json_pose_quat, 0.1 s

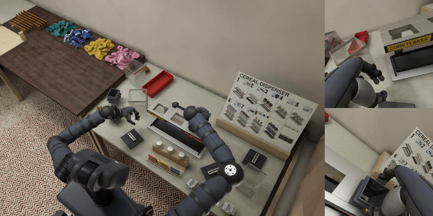R 647 -56 243, 0 1 -100, 100 -3 0, 55, tips 15 13 124, 23 82 125, 6 84 125, -10 43 56, -22 42 51. L 534 295 119, 9 -34 -94, -99 -16 -4, 21, tips 15 -29 124, 23 -64 125, 6 -65 125, -10 -40 66, -22 -39 60. Base. Camera -66 -384 1337, 49 38 -78, 57 -82 -5
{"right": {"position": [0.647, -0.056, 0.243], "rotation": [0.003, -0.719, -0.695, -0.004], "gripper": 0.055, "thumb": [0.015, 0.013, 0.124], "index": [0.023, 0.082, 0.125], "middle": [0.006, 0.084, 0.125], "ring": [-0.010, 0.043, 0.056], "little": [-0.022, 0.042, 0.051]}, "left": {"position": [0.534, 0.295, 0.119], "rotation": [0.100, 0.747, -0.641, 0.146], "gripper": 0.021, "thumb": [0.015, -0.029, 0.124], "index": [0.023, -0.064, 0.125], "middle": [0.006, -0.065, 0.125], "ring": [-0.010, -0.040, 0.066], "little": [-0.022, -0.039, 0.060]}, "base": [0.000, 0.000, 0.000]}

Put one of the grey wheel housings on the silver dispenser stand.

{"right": {"position": [0.647, -0.056, 0.238], "gripper": 0.041, "thumb": [0.016, 0.035, 0.120], "index": [0.023, 0.072, 0.124], "middle": [0.006, 0.071, 0.122], "ring": [-0.011, 0.043, 0.055], "little": [-0.022, 0.042, 0.050]}, "left": {"thumb": [0.014, -0.028, 0.124], "index": [0.024, -0.065, 0.125]}}
